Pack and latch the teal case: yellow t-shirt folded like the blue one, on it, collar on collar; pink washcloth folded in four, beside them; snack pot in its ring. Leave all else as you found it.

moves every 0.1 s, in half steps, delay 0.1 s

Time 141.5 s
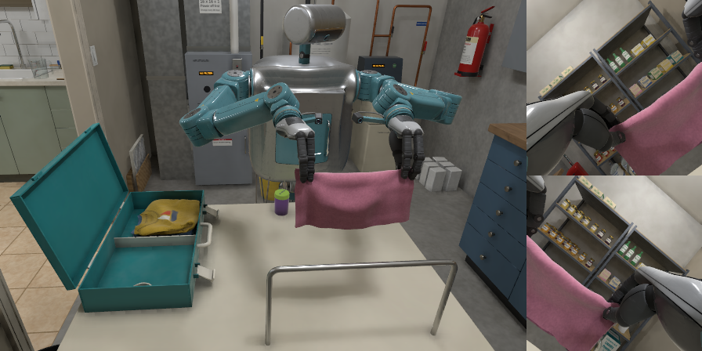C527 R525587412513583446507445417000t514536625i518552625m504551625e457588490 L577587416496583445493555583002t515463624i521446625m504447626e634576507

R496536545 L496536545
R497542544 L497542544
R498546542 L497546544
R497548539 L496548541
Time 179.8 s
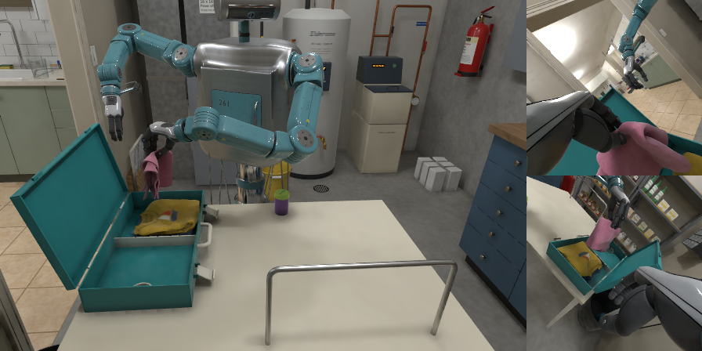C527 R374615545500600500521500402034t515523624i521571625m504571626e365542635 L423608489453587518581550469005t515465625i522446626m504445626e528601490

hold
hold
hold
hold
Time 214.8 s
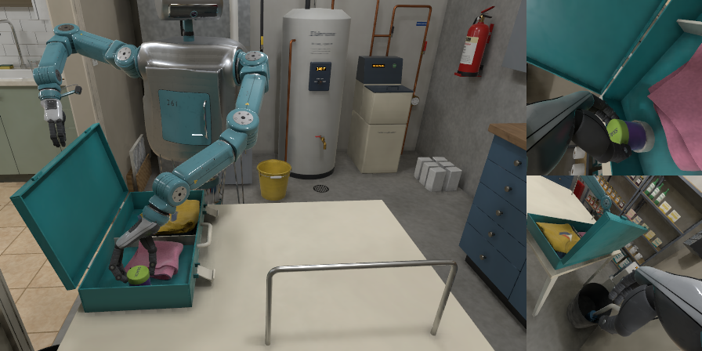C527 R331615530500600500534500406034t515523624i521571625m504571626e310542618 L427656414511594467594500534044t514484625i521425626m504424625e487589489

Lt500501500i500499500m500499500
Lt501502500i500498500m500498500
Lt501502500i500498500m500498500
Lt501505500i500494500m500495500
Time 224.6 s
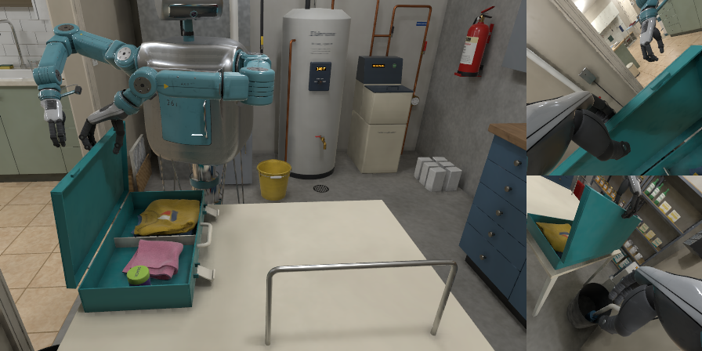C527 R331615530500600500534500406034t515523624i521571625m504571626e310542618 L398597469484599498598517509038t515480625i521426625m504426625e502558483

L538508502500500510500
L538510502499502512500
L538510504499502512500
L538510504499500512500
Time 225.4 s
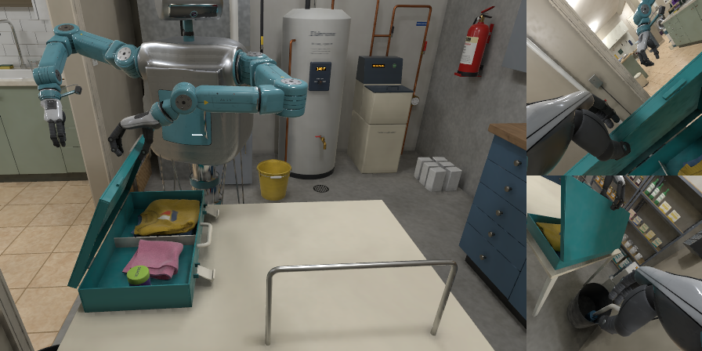C527 R331615530500600500533500406034t515523624i521571625m504571626e310542618 L413601470468595497594532508039t515480625i521426625m504426625e521565488

L537518503499500512500
L537522503499500512500t501499499
L535520502499500512500
L521512502
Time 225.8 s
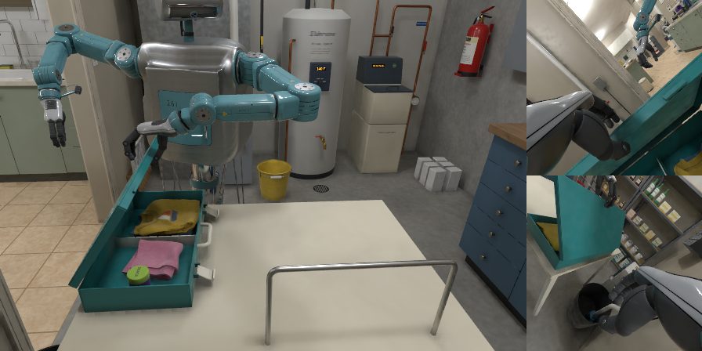C527 R331615530500600500534500406034t515523624i521571625m504571626e310542618 L422606471459591496591541508039t515480624i521426625m504426625e533571494

hold
L500500500
Lt500498500
L504502501500500500500
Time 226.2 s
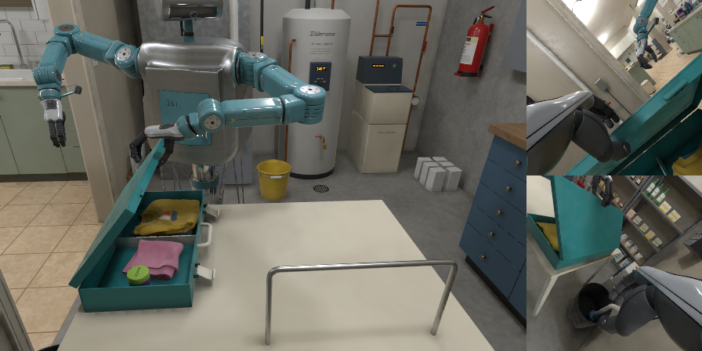C527 R331615530500600500533500406034t515523624i521571625m504571626e310542618 L423607471457590496590543508039t515480624i521426625m504426625e534572495

L516510501499500504500
L528520502499500509500
L534526504499500512500
L534528504499500512500
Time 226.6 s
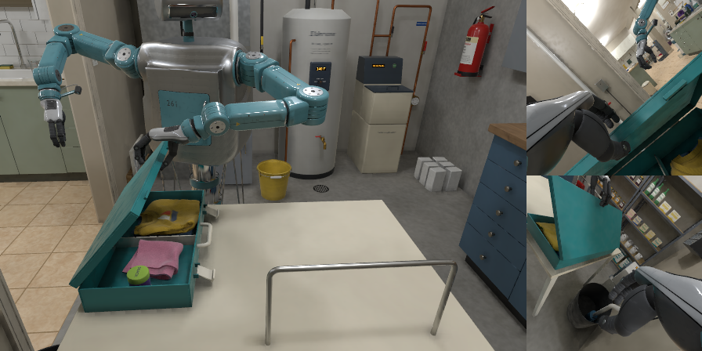C527 R331615530500600500534500406034t515523624i521571625m504571626e310542618 L426609471454589496588546508038t516480624i521426625m504426625e537574497

L532528503498500513500
L530530501498500513500t499499500
L529532503499500512500t499498501
L529532503499500512500
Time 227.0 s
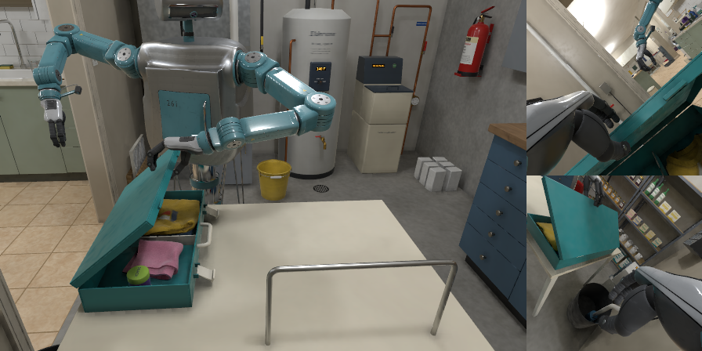C527 R331615530500600500534500406034t515523624i521571625m504571626e310542618 L433615472446584495583555507039t515480624i521426625m504426625e544581505

L526532501499500512500
L523532501498500511500
L522534503498500511500
L521534502500500510500
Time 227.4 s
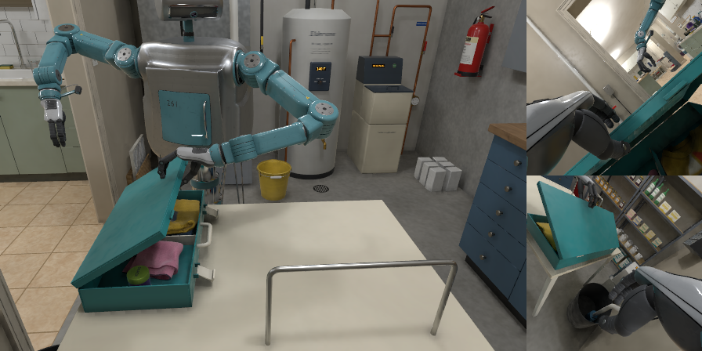C527 R331615530500600500534500406034t515523624i521571625m504571626e310542618 L439621473439579494578562507038t515480625i521426625m504426625e547589512

L519534501500500510500t501498499
L518534502498500511500
L516534501498500511500
L513532502500500510500t500499499
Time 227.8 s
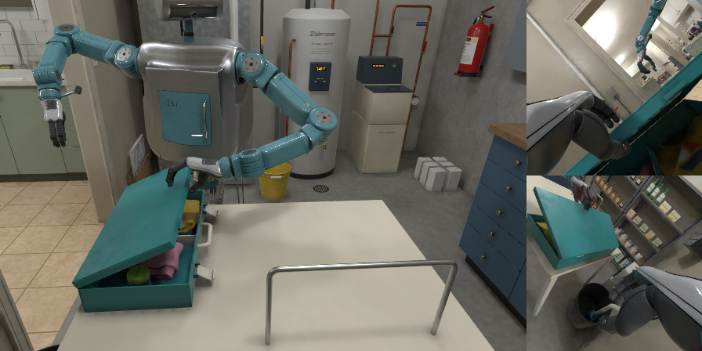C527 R331615530500600500534500406034t515523624i521571625m504571626e310542618 L443630473432573494573568506038t515479625i521426625m504426625e547599520

L513532502500500510500e487538530
L513532502499500509500e483542532
L512532501499500509500e482538526
L509530501500500507500e483534522
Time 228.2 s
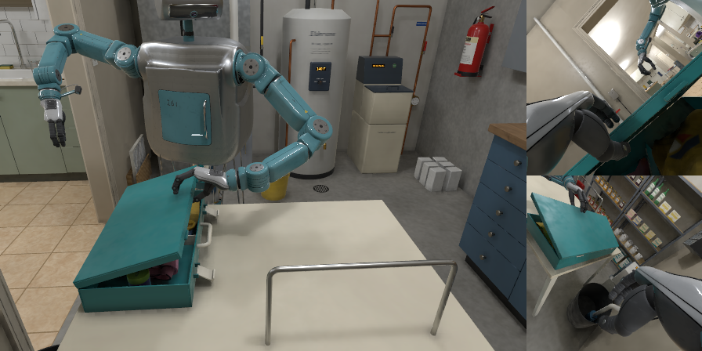C527 R331615530500600500534500406034t515523624i521571625m504571626e310542618 L446635473427568493568573506039t515480624i521426625m504426625e544606525

L509528501500500507500t500498500e481530521
L507528500500500507500e480528518
L507526500500500507500
L506524502498500506500
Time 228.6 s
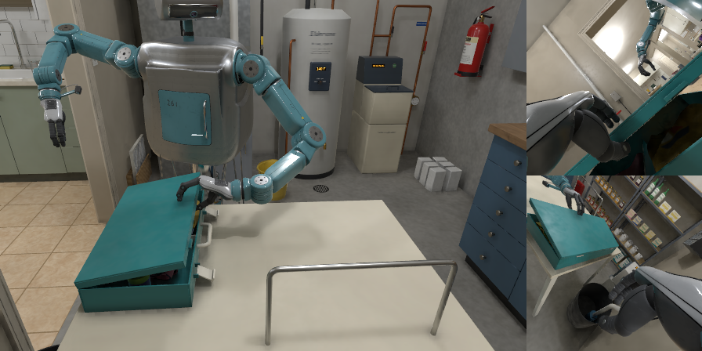C527 R331615530500600500534500406034t515523624i521571625m504571626e310542618 L447642473423563493563577506039t515480624i521426625m504426625e540612530

L504522501498500506500
L504522501498500506500
L503520499499500504500e478520511
L502518501499500504500t500498500e478520511
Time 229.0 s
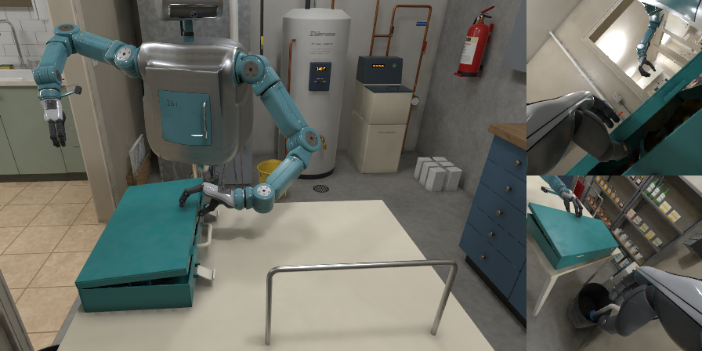C527 R331615530500600500534500406034t515523624i521571625m504571626e310542618 L448647474420559493559581505039t515480624i521426625m504426625e537616532

L502510501501500503500e487512505
hold
L500500500t501497500
hold
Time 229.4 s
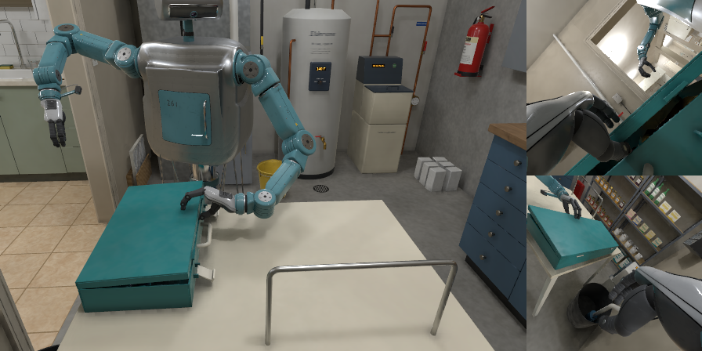C527 R331615530500600500534500406034t515523624i521571625m504571626e310542618 L449649474418557493557582505038t515480624i521426625m504426625e534619534

hold
L503500499
L506500499
L507500500
L509500501t500498500
L509500501
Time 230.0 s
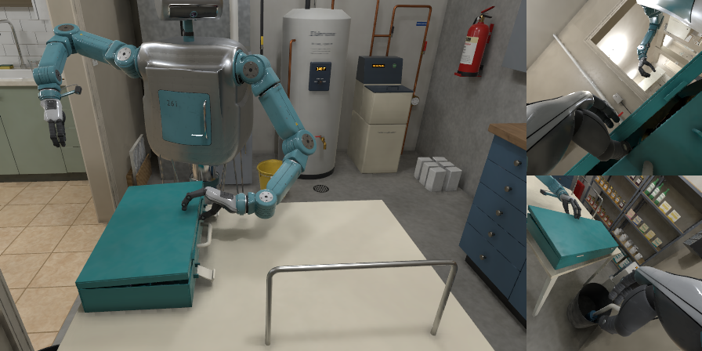C527 R331615530500600500534500406034t515523624i521571625m504571626e310542618 L450649474418557493557582505038t516479624i521426625m504426625e534619534

L507500500
L507500500
L509498501
L512498501t500501500
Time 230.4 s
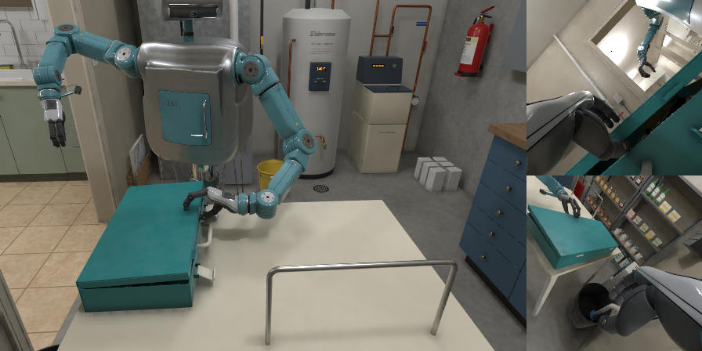C527 R331615530500600500533500406034t515523624i521571625m504571626e310542618 L451649474418557493557582505036t515478624i521426625m504426625e534619534

L510500500
L510500500t500501500
L509500501
L509500501t500502500
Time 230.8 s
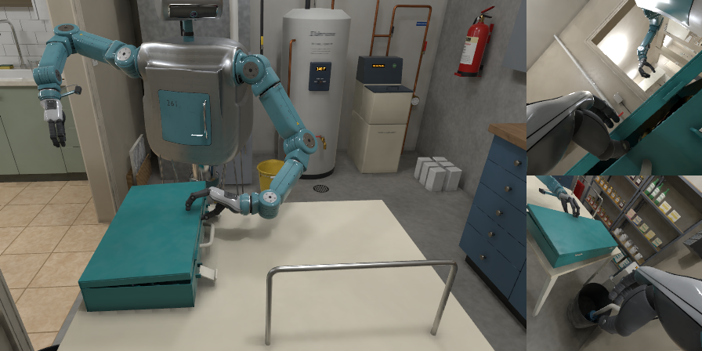C527 R331615530500600500534500406034t515523624i521571625m504571626e310542618 L453650474418557493557582505036t515478624i521426625m504426625e535619534

L509500501
L509498501t500503500
L509498501
L512500501t500503500
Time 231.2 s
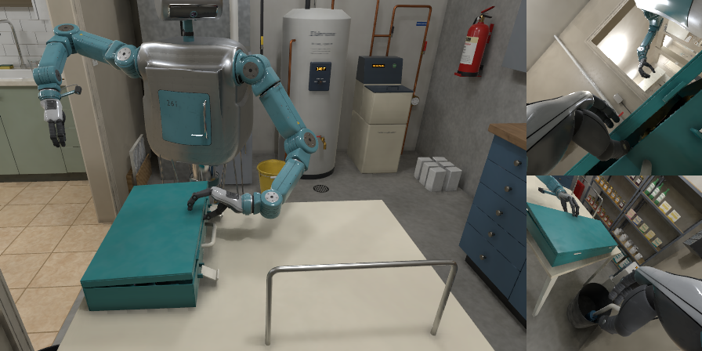C527 R331615530500600500534500406034t515523624i521571625m504571626e310542618 L454649474418557493557582505037t515479624i521426625m504426625e536618535

hold
L507500500t500503500
hold
hold
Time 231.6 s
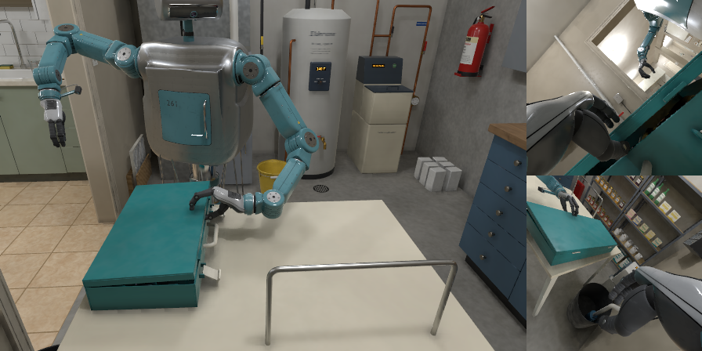C527 R331615530500600500534500406034t515523624i521571625m504571626e310542618 L455649474418557493557582505037t515479624i521426625m504426625e536618535

hold
Lt500503501i500492500m500492501
Li499490501m500490502
Li499490501m500490502
Li500490500m500490501
Li500490499m500491500
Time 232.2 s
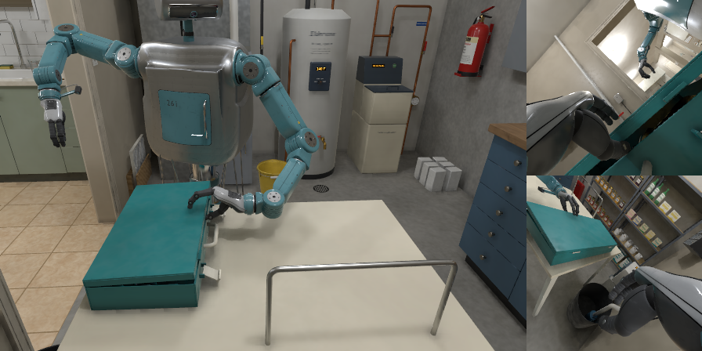C527 R331615530500600500534500406034t515523624i521571625m504571626e310542618 L455649474418557493557582505047t515479625i521417626m504417627e536618535

Li500492499m500492499
Li500495500m500493499
Lm500493499
Li500498500m500494499
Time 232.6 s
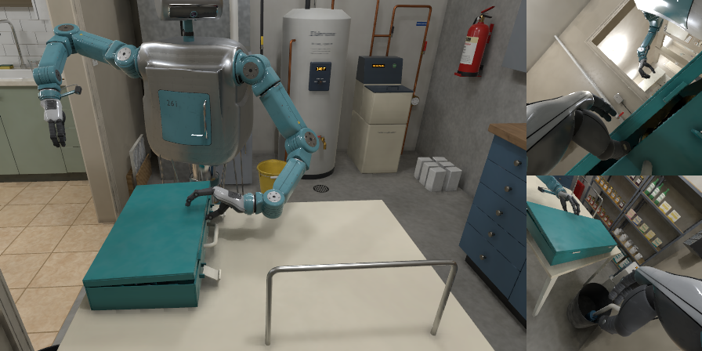C527 R331615530500600500534500406034t515523624i521571625m504571626e310542618 L455649474418557493557582505057t515479625i521407625m504407626e536618535

Li500497500
hold
Li500497500
Li500498500
L500500500499500497500
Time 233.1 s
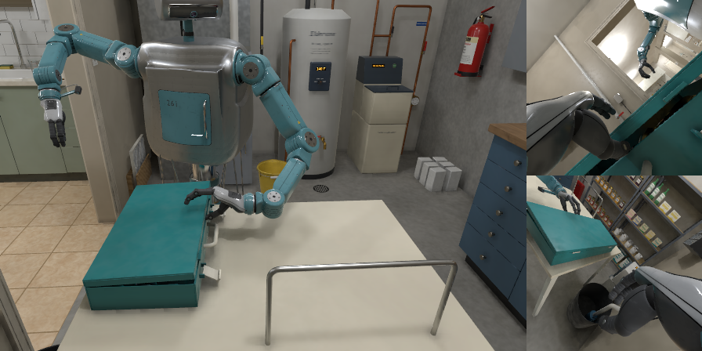C527 R331615530500600500534500406034t515523624i521571625m504571626e310542618 L455649474418557493557582505062t515479625i521403626m504401625e536618535

L499498502501500496500
L497496501500500493500
L497496501501500491500t500503500
L499496502501500491500
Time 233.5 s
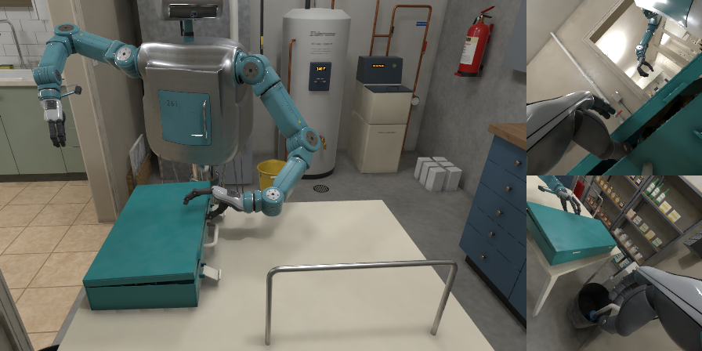C527 R331615530500600500534500406034t515523624i521571625m504571626e310542618 L455649474421560493560580505064t515480625i521402626m504401625e537617535

L499496502501500491500
L500496500500500490500
L500496500501500488500
L500496500501500488500
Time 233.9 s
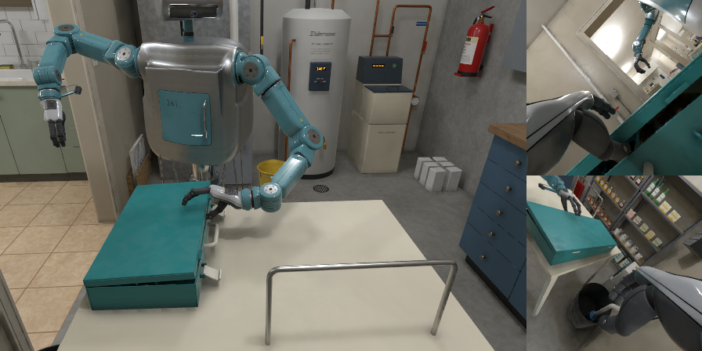C527 R331615530500600500534500406034t515523624i521571625m504571626e310542618 L454649474425566493565575506065t515481625i521402626m504401625e539615534

L498496499501500488500
L500496500501500488500
L500496500501500488500
L500498500501500488500
